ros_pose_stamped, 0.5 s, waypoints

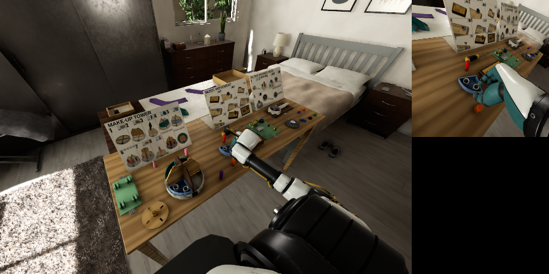R 450 -496 140, 31 16 -94, 53 -85 3, 9, tips 15 30 125, 16 64 126, 7 44 74, -10 40 66, -22 39 59. Base. Head -34 43. Camera 62 -54 741, 60 -41 -69, -56 -83 0
pose: {position: {x: 0.4497, y: -0.4959, z: 0.1400}, orientation: {x: -0.946, y: -0.272, z: -0.172, w: 0.034}}
gripper: {position: 0.0094}
thumb: {thumb_x: 0.0152, thumb_y: 0.0296, thumb_z: 0.1245}
index: {index_x: 0.0157, index_y: 0.0645, index_z: 0.1256}
middle: {middle_x: 0.0065, middle_y: 0.0436, middle_z: 0.0743}
ring: {ring_x: -0.0103, ring_y: 0.0401, ring_z: 0.0661}
little: {little_x: -0.0217, little_y: 0.0392, little_z: 0.0591}
base: {forward: 0.0000, left: 0.0000, turn_left: 0.000}
head: {pan: -0.600, tilt: 0.749}

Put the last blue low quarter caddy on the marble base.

pose: {position: {x: 0.4483, y: -0.4967, z: 0.1403}, orientation: {x: -0.946, y: -0.272, z: -0.172, w: 0.034}}
gripper: {position: 0.0096}
thumb: {thumb_x: 0.0153, thumb_y: 0.0298, thumb_z: 0.1245}
index: {index_x: 0.0156, index_y: 0.0648, index_z: 0.1256}
middle: {middle_x: 0.0065, middle_y: 0.0431, middle_z: 0.0740}
little: {little_x: -0.0214, little_y: 0.0393, little_z: 0.0593}
base: {forward: 0.0036, left: -0.0145, turn_left: 0.000}
